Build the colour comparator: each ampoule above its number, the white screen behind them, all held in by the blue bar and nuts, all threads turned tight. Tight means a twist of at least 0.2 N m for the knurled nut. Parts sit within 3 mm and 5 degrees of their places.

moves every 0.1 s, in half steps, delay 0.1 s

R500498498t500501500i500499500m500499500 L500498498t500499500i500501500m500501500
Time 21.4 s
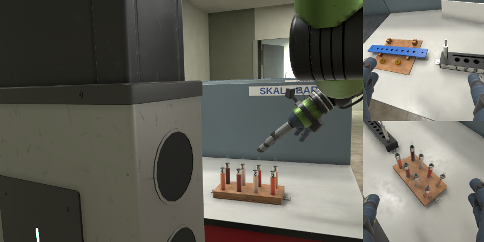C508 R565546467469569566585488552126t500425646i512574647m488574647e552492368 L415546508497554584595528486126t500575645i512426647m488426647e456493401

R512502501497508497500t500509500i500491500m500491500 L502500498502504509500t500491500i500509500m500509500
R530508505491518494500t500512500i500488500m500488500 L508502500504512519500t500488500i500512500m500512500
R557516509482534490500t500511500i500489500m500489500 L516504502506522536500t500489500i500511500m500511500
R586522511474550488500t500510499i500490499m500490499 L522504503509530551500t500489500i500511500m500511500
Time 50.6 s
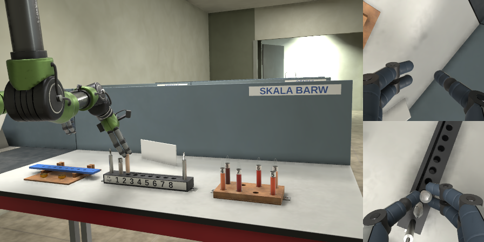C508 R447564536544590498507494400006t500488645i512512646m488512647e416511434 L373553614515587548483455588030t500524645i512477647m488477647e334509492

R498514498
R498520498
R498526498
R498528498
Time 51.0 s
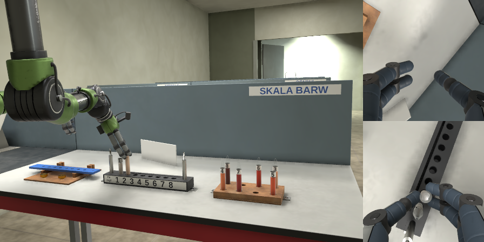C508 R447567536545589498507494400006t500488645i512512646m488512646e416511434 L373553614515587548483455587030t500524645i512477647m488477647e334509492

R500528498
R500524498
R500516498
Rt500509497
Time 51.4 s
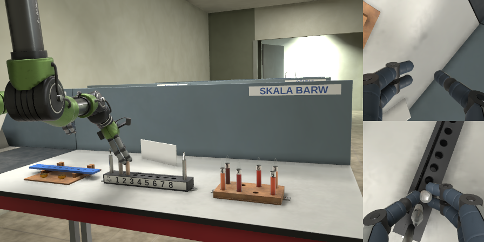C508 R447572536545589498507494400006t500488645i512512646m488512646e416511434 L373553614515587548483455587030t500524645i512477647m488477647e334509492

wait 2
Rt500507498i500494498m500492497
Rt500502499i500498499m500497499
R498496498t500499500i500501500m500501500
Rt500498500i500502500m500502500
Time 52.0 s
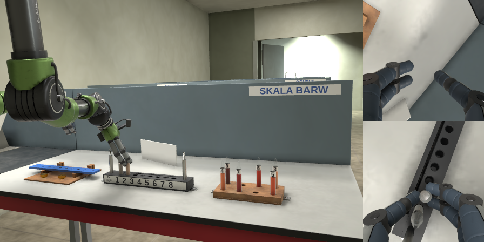C508 R447573536545589498507494400007t500488645i512512646m488512647e416511434 L373553614515587548483455587030t500524645i512477647m488477647e334509492

Rt500497500i500503500m500503500
Rt500496500i500504500m500504500
Rt500495500i500505500m500505500
hold
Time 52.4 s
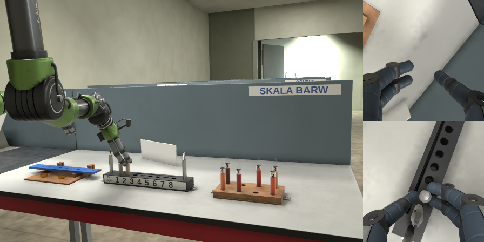C508 R447572536545589498507494400013t500485645i512515646m488515647e416511434 L373553614515587548483455588030t500524645i512477647m488477647e334509492

Ri500502500m500502500
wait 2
R500498498
R500492498
R500476498
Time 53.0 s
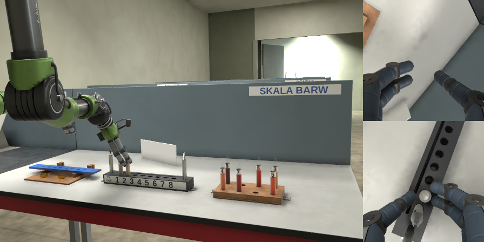C508 R447572536545589498507494400021t500481646i512518646m488519647e416511434 L373553614515587548483455587030t500524645i512477647m488477647e334509492

R500458498
R510428494
R525406489
R554402479502502498500
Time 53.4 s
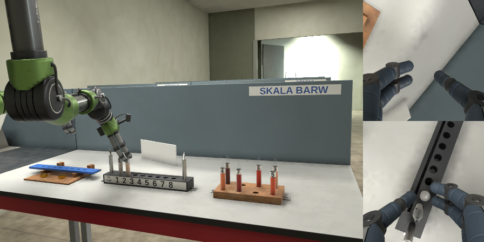C508 R447566536545589498507494400021t500481646i512518646m488519647e416511434 L373553614515587548483455588030t500524645i512477647m488477647e334509492

R580412471500504498500
R602432464500506498500
R614448460500506498500
R618462457501506496500
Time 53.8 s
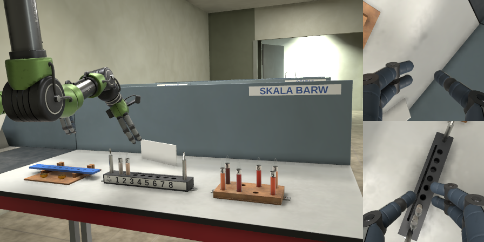C508 R459550532545589498505495400021t500481646i512518646m488519647e417511432 L373553614515587548483455588030t500524645i512477647m488477647e334509492

R620470457501506496500
R623478456503508497500
R625484456503508497500
R625490456503510495500
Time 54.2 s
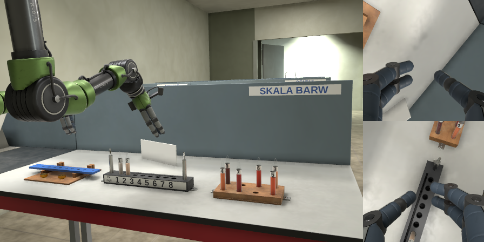C508 R480545525546589497502496400021t500481646i512518646m488519647e418511433 L373552614515587548483455588030t500524645i512477647m488477647e334509492

R625492456501510494500
R625494456501510494500
R625496456501508496500
R623500456501508496500
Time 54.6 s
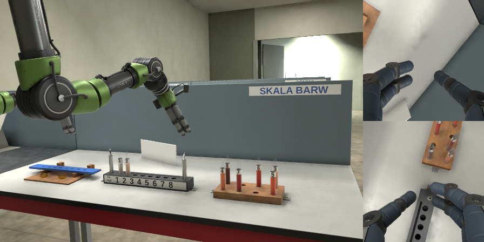C508 R503543518548588495496497400021t500481646i512518646m488519647e423510436 L373552614515587548483455587030t500524645i512477647m488477647e334509492

R623504456501508496500
R625506456501510494500
R625508456503510495500
R623512456503508497500
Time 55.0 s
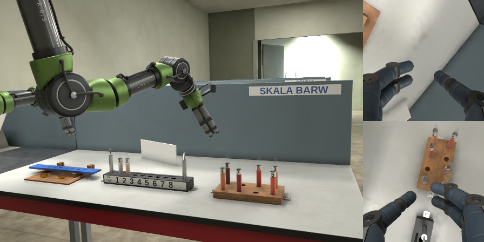C508 R528544509549587493490498401021t500481646i512518646m488519647e434508441 L373552614515587548483455587030t500524645i512477647m488477647e334509492

R621518455501508496500
R620526457501506496500
R618536459501506496500
R611550461501506496500
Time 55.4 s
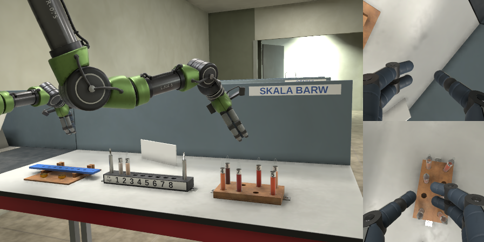C508 R547547503550586492486499401021t500481646i512518646m488519647e443505444 L373552614515587548483455587030t500524645i512477647m488477647e334509492

R598566465
R574584473
R545594481
R521588490
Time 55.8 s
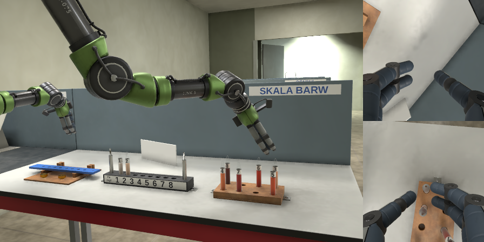C508 R565558496551585491483499401021t500481646i512518646m488519647e456500447 L373552614515587548483455587030t500524645i512477647m488477647e334509492

R505570495
R498540498
hold
hold
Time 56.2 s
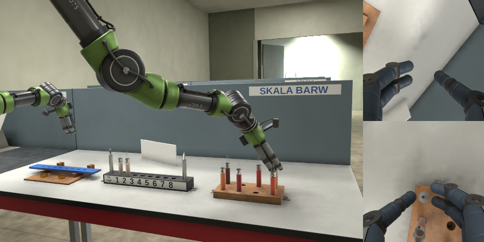C508 R568572495551585491483500401021t500481646i512518646m488519647e462496448 L373552614515587548483455587030t500524645i512477647m488477647e334509492

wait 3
R498498502
R497498503
hold
hold
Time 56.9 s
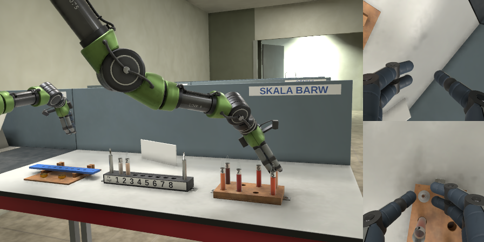C508 R568572495552585491483500401021t500481646i512518646m488519647e462496449 L373552614515587548483455587030t500524645i512477647m488477647e334509492

hold
R498500500t500504500i500496500m500495500
R498502500t500505500i500495500
Rt500505500m500495500
Rt500505500i500495500m500494500
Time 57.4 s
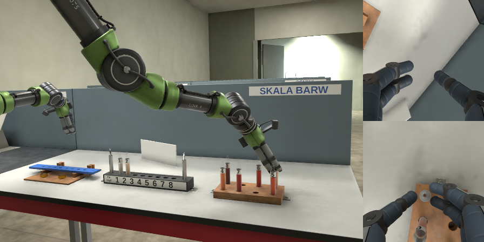C508 R568573496552585491483500401015t500483646i512516647m488516647e462496449 L373552614515587548483455587030t500524645i512477647m488477647e334509492

R496496499t500505500i500495500m500494500
R496486499t500501500i500495500m500499500
R496462499t500503498i500498499m500497498
R498432500t500508497i500496498m500494497
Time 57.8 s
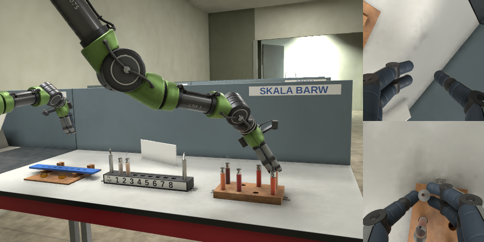C508 R567572496551585491483500401009t500486646i512512647m488513648e462496449 L373552614515587548483455587030t500524645i512477647m488477647e334509492

R491400502t500511495i500494497m500492497
R478380505t500508497i500495498m500494498
R459374511t500508497i500494498m500493498
R436384519t500508497i500493497m500492497
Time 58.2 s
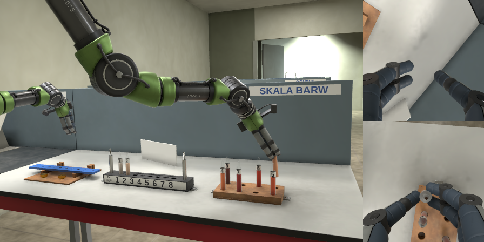C508 R566555497552585491483500401007t500488645i512512647m488512647e455500446 L373552614515587548483455587030t500524645i512477647m488477647e334509492

R414404526500498502500t500509497i500492497m500491497
R394428534t500510496m500490496
R379456536499496504500
R372478541497494503500
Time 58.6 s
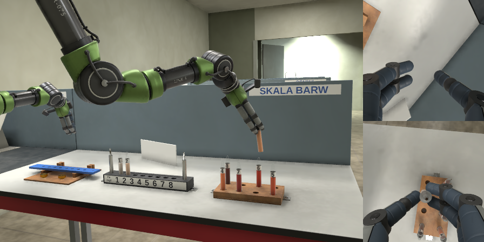C508 R550539502551585492484500401006t500488645i512512646m488512647e444505445 L373552614515587548483455587030t500524645i512477647m488477647e334509492

R370490542497494503500t500509496
R368496542497494503500
R368498542499494504500
R368500540499494504500
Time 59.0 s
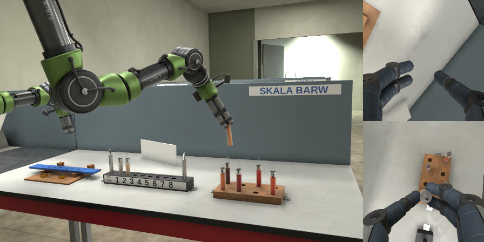C508 R530537508550586492487498401006t500488645i512512646m488512647e435508442 L373552614515587548483455587030t500524645i512477647m488477647e334509492

R370500542499492504500
R370500542499492504500
R370504542499492504500
R368506540499494504500
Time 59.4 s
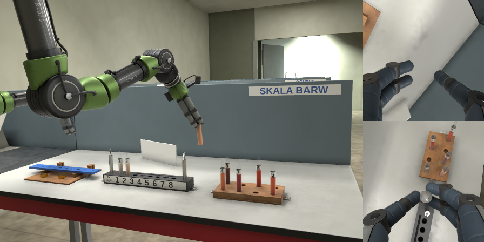C508 R507537516549587493492497400006t500488645i512512646m488512647e425510438 L373552614515587548483455587030t500524645i512477647m488477647e334509492

R370512541497494503500
R370516541499494504500
R372524541499494504500
R374532539499494504500
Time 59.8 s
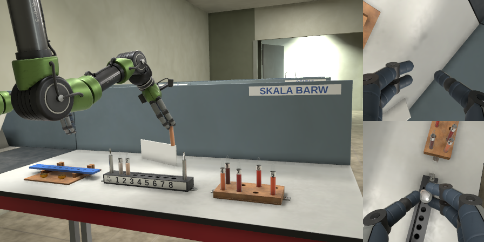C508 R485539524547588494496496400006t500488645i512512646m488512647e420511434 L373552614515587548483455587030t500524645i512477647m488477647e334509492

R379546538499494504500
R386562534499496504500
R406580528
R430592521500498502500
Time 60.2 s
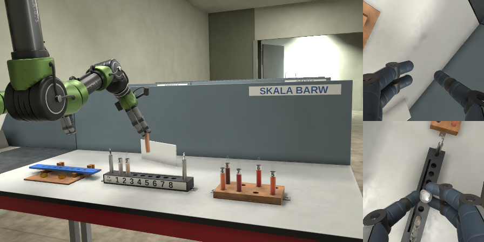C508 R463546531546589495499495400006t500488645i512512646m488512647e417511433 L373552614515587548483455587030t500524645i512477647m488477647e334509492

R459586511
R481570504
R494542499
R498520498
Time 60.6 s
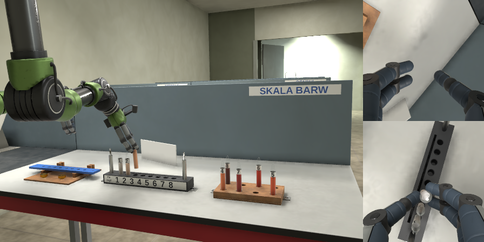C508 R454561534546589495500494400006t500488645i512512646m488512647e417511434 L373553614515587548483455588030t500524645i512477647m488477647e334509492

hold
hold
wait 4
R501498496
Rt500508497i500491496
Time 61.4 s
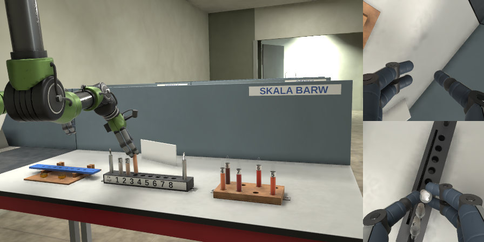C508 R454564534545589495500495400006t500488645i512512646m488512647e417511433 L373553614515587548483455588030t500524645i512477647m488477647e334509492

hold
hold
R498500498499500504500
R498502498498500510500
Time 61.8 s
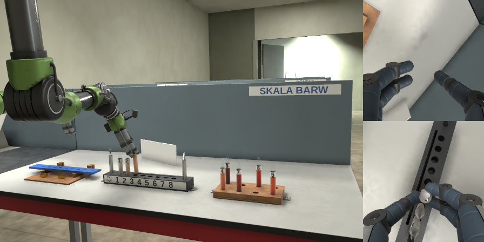C508 R454564534545589495500495400006t500488645i512511646m488512647e417511433 L373552614515587548483455587030t500524645i512477647m488477647e334509492

R498504498t500505498i500495498m500493497
R500508498
R498514498t500506498
R498518498
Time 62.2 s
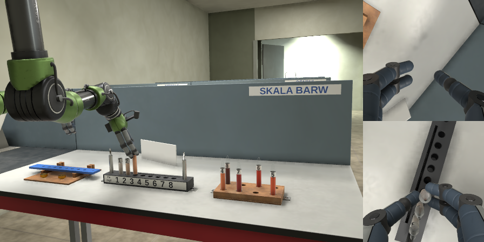C508 R454565534542591494500493400007t500487645i512511646m488512647e417511434 L373553614515587548483455588030t500524645i512477647m488477647e334509492

R498524498
R500528498
R500530498
R500526498
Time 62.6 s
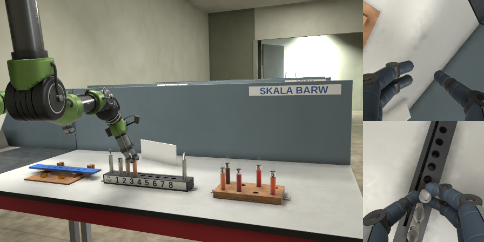C508 R454570534542591494500493400007t500487645i512511646m488512646e417511434 L373552614515587548483455587030t500524645i512477647m488477647e334509492

hold
R498506498
hold
hold
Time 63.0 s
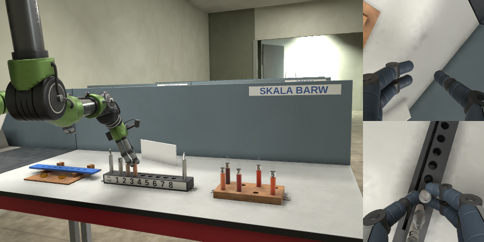C508 R454573534542591494500494400007t500487645i512511646m488511646e417511434 L373552614515587548483455587030t500524645i512477647m488477647e334509492

hold
Rt500505498i500496498m500495498
Rt500502500i500499500m500498500
R500498498t500499500i500501500m500501500
Rt500498500i500502500m500502500
Rt500496500i500503500m500503500
Rt500495500i500504500m500504500
Rt500495500i500505500m500505500
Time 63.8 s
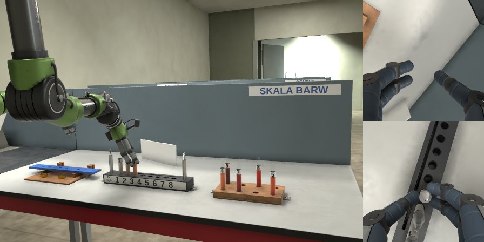C508 R454573534542591494500493400011t500485645i512514646m488514647e417511434 L373553614515587548483455588030t500524645i512477647m488477647e334509492

Rt500497500
hold
hold
hold
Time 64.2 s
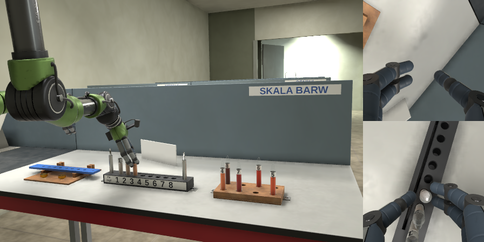C508 R454572534542591494500493400021t500481645i512518646m488519647e417511434 L373552614515587548483455587030t500524645i512477647m488477647e334509492

R498496498
R498492498
R498478498
R501460496
R512432492
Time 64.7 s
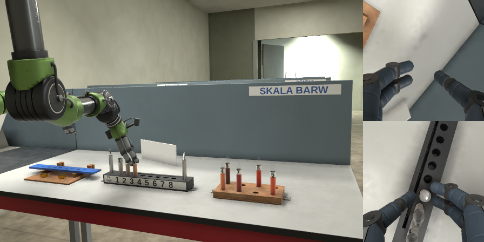C508 R454570534542591494500493400021t500481645i512518646m488519647e417511434 L373553614515587548483455587030t500524645i512477647m488477647e334509492

R526414485
R554414471500502498500
R579426456500504498500
R600448447502506498500
